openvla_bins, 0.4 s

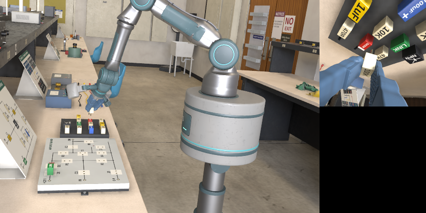R -351 8 1781, -48 57 66, -77 9 -64, 19. Base. Camera 597, 9 -97 -24

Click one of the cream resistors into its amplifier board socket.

145 146 58 135 49 108 0 128 128 128
